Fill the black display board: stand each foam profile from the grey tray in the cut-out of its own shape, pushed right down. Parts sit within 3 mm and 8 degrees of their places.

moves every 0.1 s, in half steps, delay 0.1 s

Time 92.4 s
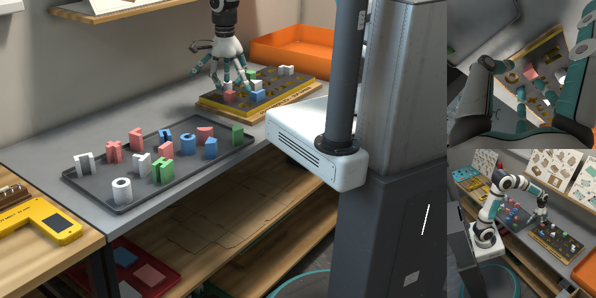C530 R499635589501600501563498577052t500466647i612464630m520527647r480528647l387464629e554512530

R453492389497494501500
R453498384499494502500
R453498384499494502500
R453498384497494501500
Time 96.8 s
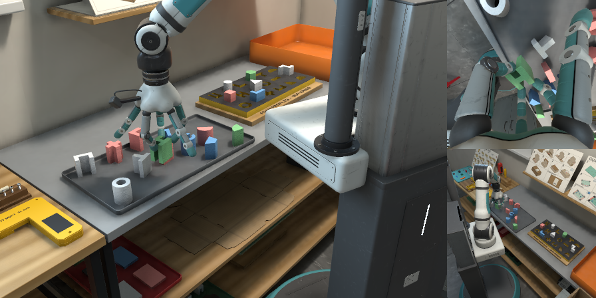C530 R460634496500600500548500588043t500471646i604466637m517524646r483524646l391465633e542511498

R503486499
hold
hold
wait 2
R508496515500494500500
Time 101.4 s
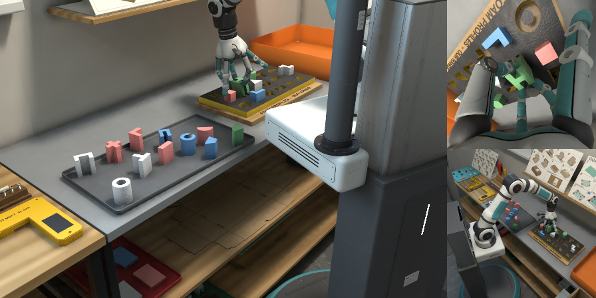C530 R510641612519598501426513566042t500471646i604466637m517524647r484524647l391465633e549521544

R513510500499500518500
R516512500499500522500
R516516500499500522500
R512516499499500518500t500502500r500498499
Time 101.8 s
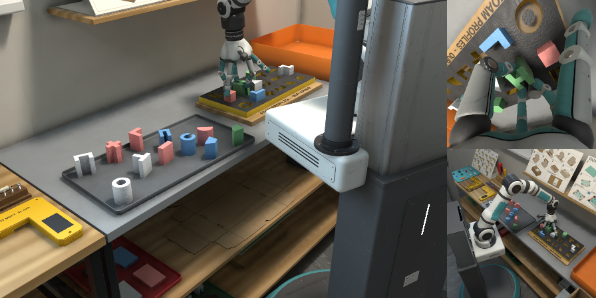C530 R513645612506600500425504566042t500471646i604466637m517524647r484524647l391465633e553519544

R505512498500500509500
hold
R503500499
hold
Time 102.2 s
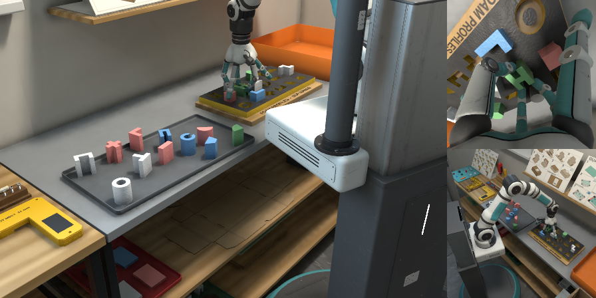C530 R513647612500600500425500566042t500472647i604466637m516524647r484523646l391465633e554519545

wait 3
R501500498
hold
hold
Ri504499497m500499499
Rt500500499m501500500r499500500l499500499
Rt500496500m503503500r497503500l497499497
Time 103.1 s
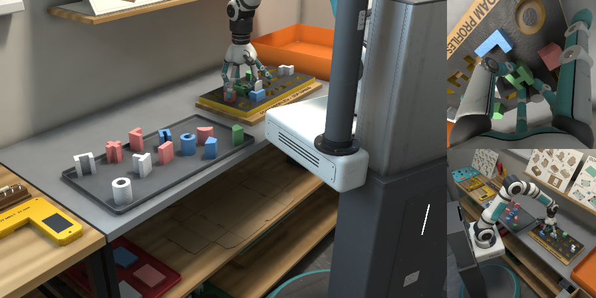C530 R513647612500600500425500566042t500472647i605466636m516524646r484524646l391465633e554519545

Rt500494500i504499496m504504500r496504500l496499496
Rt500494500i504499496r496504500l496499496
Rt500497500
R503496499i505498495m501501500l498499498
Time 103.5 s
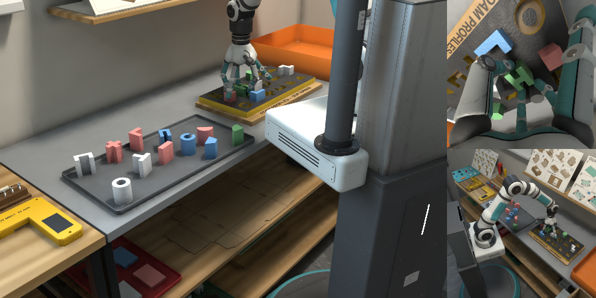C530 R513647612500600500425500566052t500466646i607465634m520527646r480527646l391465633e554519545

R503484499
R501470498
R491464488499496502500l496499496
R476466473499492502500
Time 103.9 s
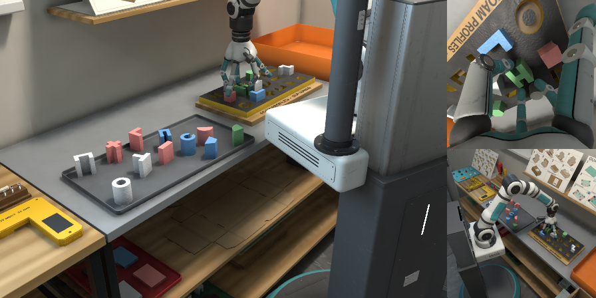C530 R513644612500600500425500566054t500465646i608465633m520528646r479528646l392465633e555518543

R454476455500484500500i502499498
R434486437500478500500
R422492426500474500500l494498494
R417496419500472500500
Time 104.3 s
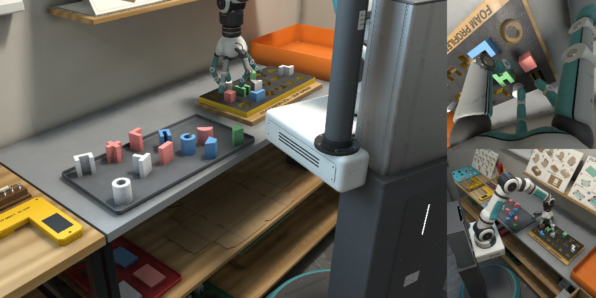C530 R503639602500600500418500557054t500465646i608465634m520528646r479528646l392465633e553515537

R415498418499470502500l496499496
R415498418499470502500l496499496
R415498418499472502500
R415498418499472502500
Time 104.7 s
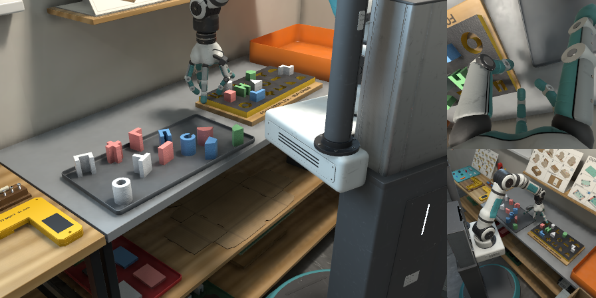C530 R482639581500600500406500535054t500465646i608465634m520528646r479528646l390465632e544515529

R417498419499472502500
R417498419500470500500
R415498418499470502500
R415502418497472501500
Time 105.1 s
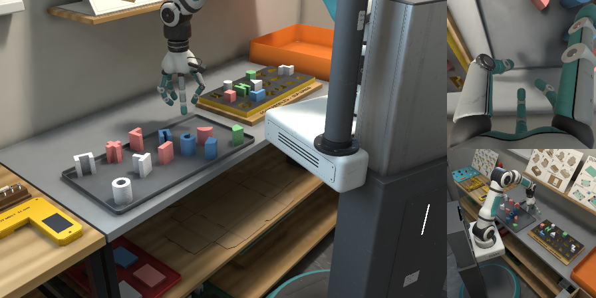C530 R465638565500600501401500516054t500465646i608465634m520528646r479528646l390465632e538517524

R417504419497472501500
R417508419499472502500
R426510426499474502500
R437512439499478502500
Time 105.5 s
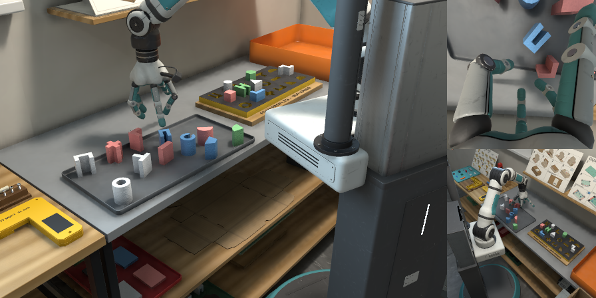C530 R446640547501600500400501494054t500465646i608465634m520528646r479528646l390465632e527523519

R456510456499484502500
R474506472499490502500
R489502487
hold
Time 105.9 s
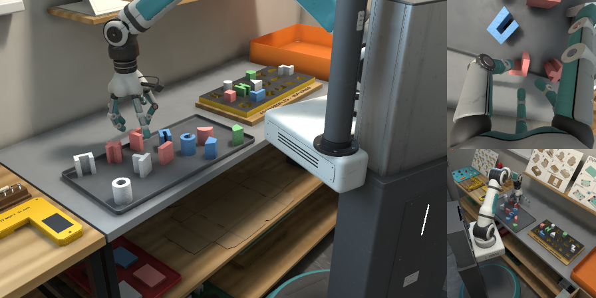C530 R435642536500600500402500481054t500465646i608465634m520528646r479528646l390465632e521528515

hold
hold
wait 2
R503496499
hold
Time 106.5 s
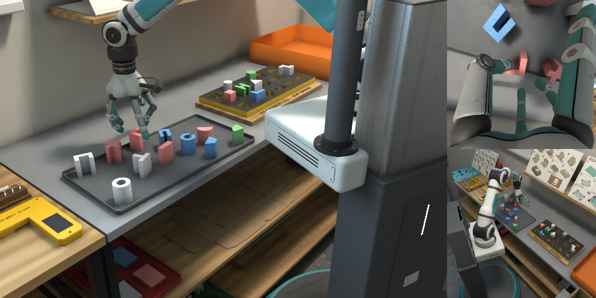C530 R435643536500600499402500481054t500465646i608465634m520528646r479528646l390465632e520528515

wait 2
R502498501t500503500i505499495m498498500r502498500l497499497
R502500501t500506500m496495500r504495500
R504502500t500509500m494492500r506492500
R504502500t500510500m494491500r507491500
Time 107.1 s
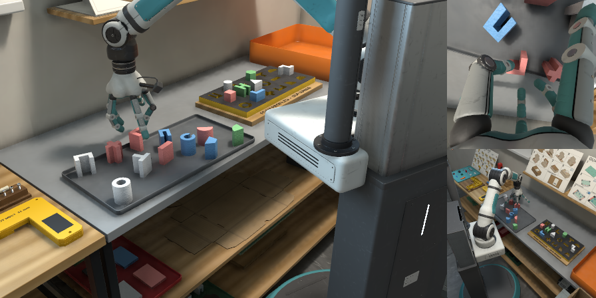C530 R435643536500600499402500481049t500468646i608465633m519526646r481526646l390465632e520528515

R503502499t500502499i504498496m499498499r501498499l498499498
R503502499502498501500t500502499i502499498m499498499r501498499l499499499
R503502499t500502500i504498496m499498500r501498500l497499497
R503502499500500500500t500503501m498498501
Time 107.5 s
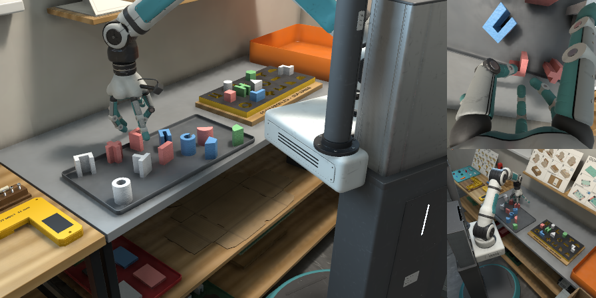C530 R435644536500600500402500480035t500475646i609465633m515520646r485520646l390464632e520528515

R502502501t500503501m498498501r502497501
R502502501t500501499i503499498m499499499r501499499l499500499
R503508499t500501500i503499497m499499500r501499500l498499498
R503516499l497499497
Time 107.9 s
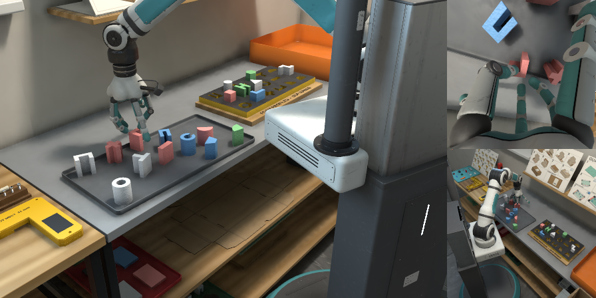C530 R435645536500600500402500480028t500478646i611464631m513517646r487517646l390464632e519529515

R501518498
R503516499
R503510499
R503506499
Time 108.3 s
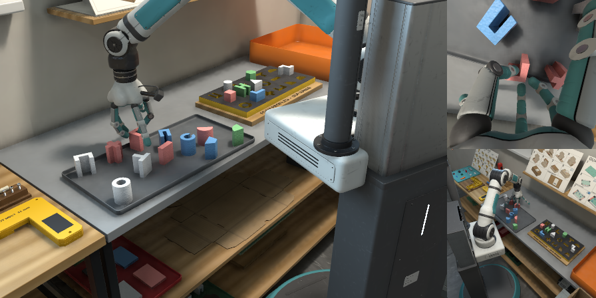C530 R435649536500600500402500480027t500479647i613463629m512517647r487517647l389464631e518531516

hold
hold
hold
Rt500503500m498497500r502497500l498499498
Rt500505500m497496500r503496500
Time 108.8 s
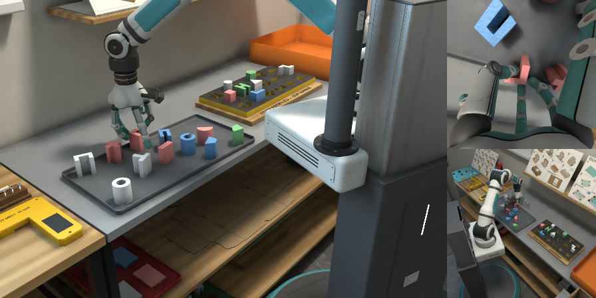C530 R435650536500600500402500480027t500479647i613463629m512517647r487517647l389464631e518531516

Rt500505500m497495500r503496500
Rt500505500m497495500r503496500
Rt500505500m497495500r503496500
Rt500501499m499499499r501499499
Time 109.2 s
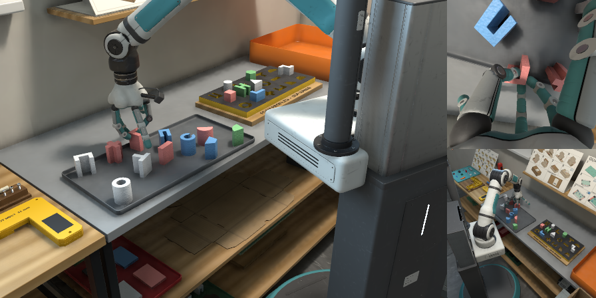C530 R435650536500600500402500480016t500485647i613463629m509512648r490513648l387463629e518531516

Rt500502498i498501502m498498498r502498498l501500501
Ri496502504l502501502
R503492499i495502505l503501503
R503482499r501499499
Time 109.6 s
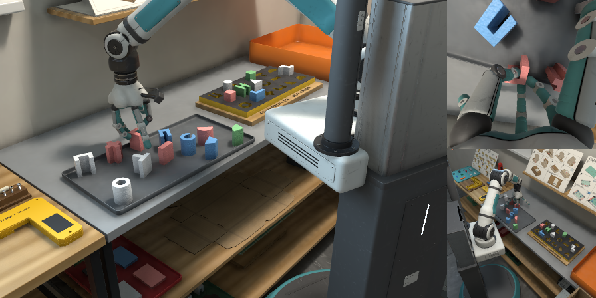C530 R435650536500600500402500480016t500484647i610464631m509512647r491513647l388464630e518531516

R503466499
R503450499i500500499l501501501
R503442499
R503438499
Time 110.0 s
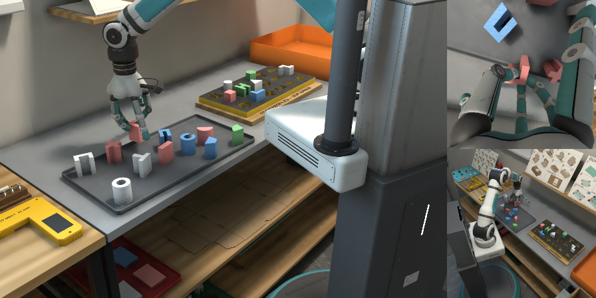C530 R435640536500600500402500480016t500484647i606466635m509512647r490513647l391465633e522527515

R503446499
R503462499r501498499l501500501
R501478498
hold
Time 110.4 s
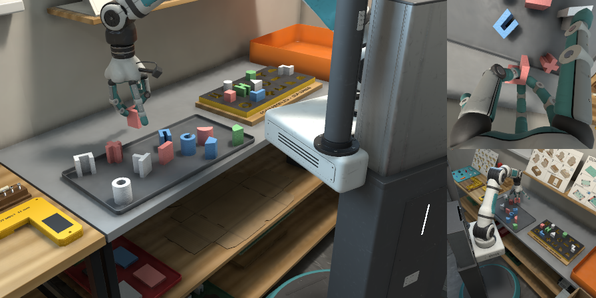C530 R435632536500600500402500480016t500484646i605466636m509512647r490513647l391465633e524525514

R503496499
hold
hold
R512496511500494500500
R523494524500488500500
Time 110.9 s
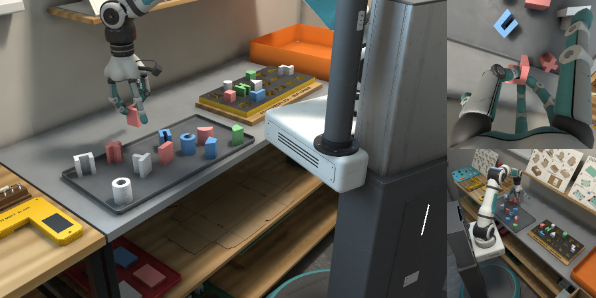C530 R435631536500600500402500480016t500484646i605466636m509512647r490513647l392465634e524524514

R540492544500480500500
R557490563500472500500
R569488578500464500500
R577492585500460500500
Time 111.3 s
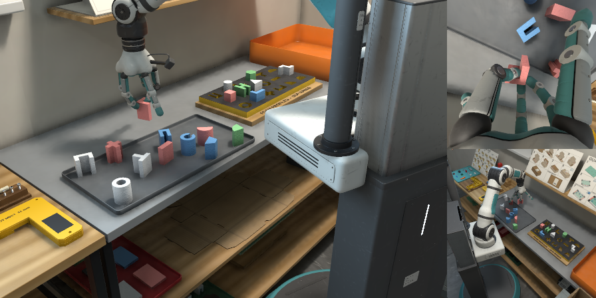C530 R443630546500600500406500466016t500484646i605466636m509512647r490513647l392465634e529521517

R580494588500460500500
R580496588500460500500
R580496588500460500500
R580498588501458498500
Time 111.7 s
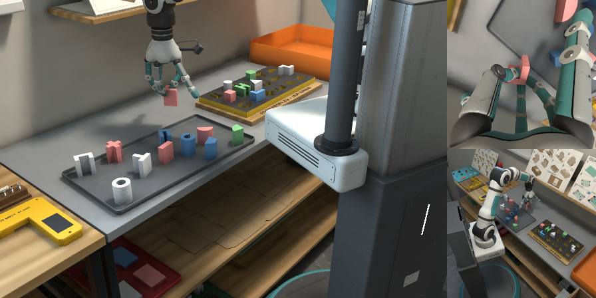C530 R459629566500600499421499439016t500484646i605466636m509512647r490513647l392465634e538517524

R580498588501458498500
R581498589500460500500
R581496589502460501500
R581498589502458501500
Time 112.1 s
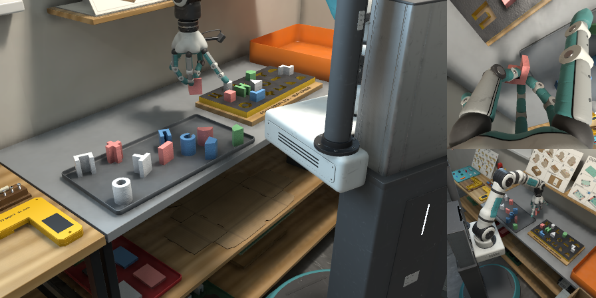C530 R478629589500600498447499415016t500484646i605466636m509512647r490513647l392465634e546516532

R581500589501458498500
R580500591501460498500
R580502591500460500500
R580506591502460501500
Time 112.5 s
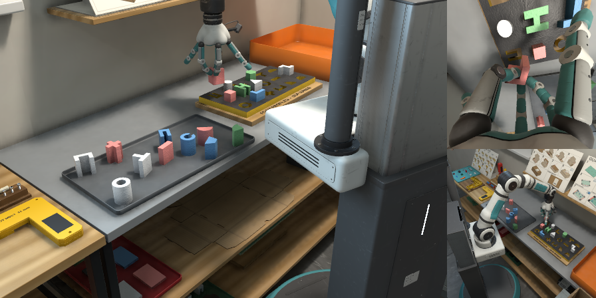C530 R494629607501600498473499404016t500484646i605466636m509512647r490513647l392465634e550517538

R575510584502462501500
R564510571501468498500
R548508551501478498500
R530506532502486501500
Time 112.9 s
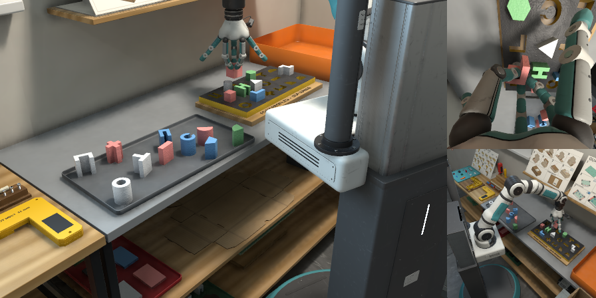C530 R510632627501600498503498400016t500484646i605466636m509512647r490513647l392465634e554522549

R515502515502492501500
hold
hold
hold
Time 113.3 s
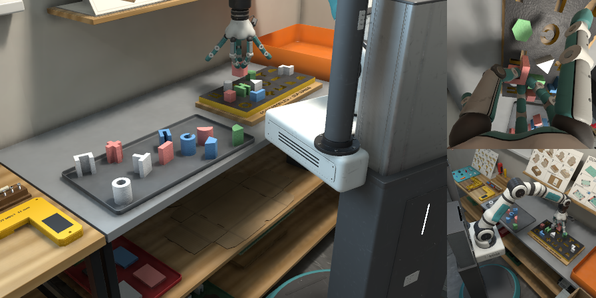C530 R513633630501600499508499400016t500484646i605466636m509512647r490513647l392465634e555523551

hold
hold
R501498498
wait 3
R502502496505500498500r502499499l499500499
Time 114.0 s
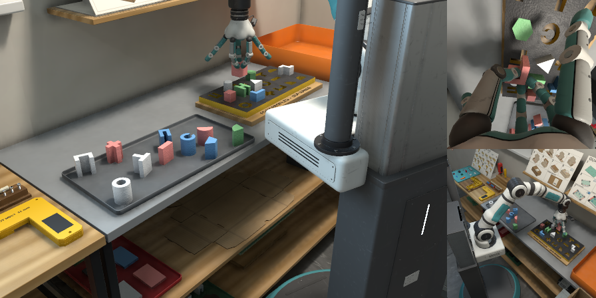C530 R513633630501600499507499400016t500484646i605466636m509512647r490513647l392465634e555523550

R501508494510500499500
R499514493517500498500
R499522493521500495500
R499522493519500494500
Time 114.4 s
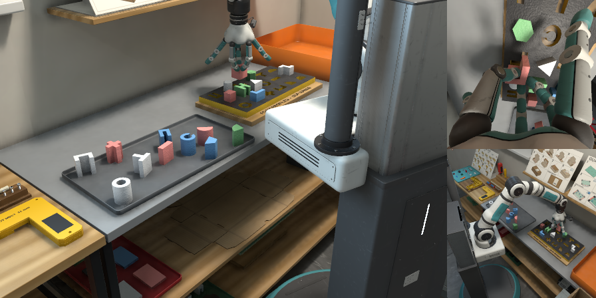C530 R512636629503599510508510401015t500485646i605466636m509512647r491513647l394466635e554521547

R501520494515500497500
R503518495
R503514495
R503512495
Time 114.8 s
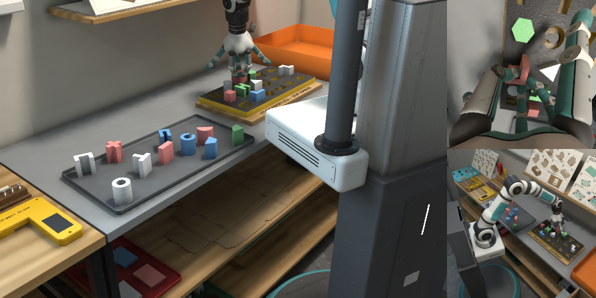C530 R512640628504598517508517402016t500485646i605466636m509512647r491513647l394466635e554520546

R502508492
R502504492
R504502493
R503502495m499497498l498499498
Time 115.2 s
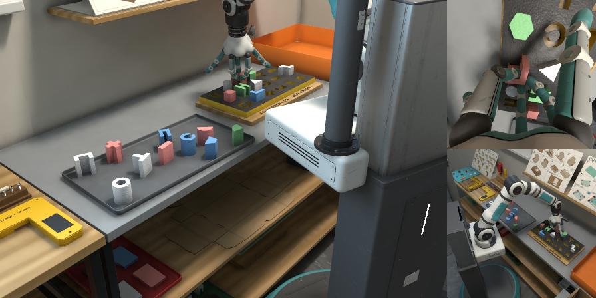C530 R512642627505598517508517402015t500485646i605466636m509512647r491513647l394466635e553520546

R503504499
R503506504492500502500
R504506509484500505500
R504510514479500505500
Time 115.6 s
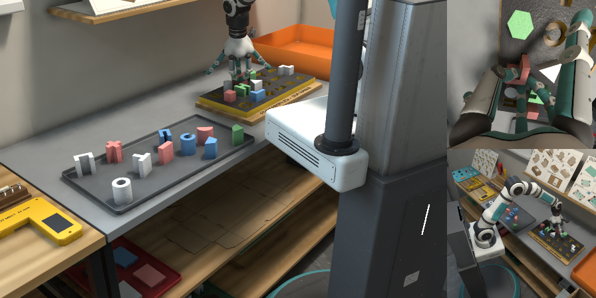C530 R513644628503599511508511401015t500485646i605466636m509512646r491513646l395466636e553522549

R504514514477500506500
R504512509484500505500
R504510505492500502500
hold
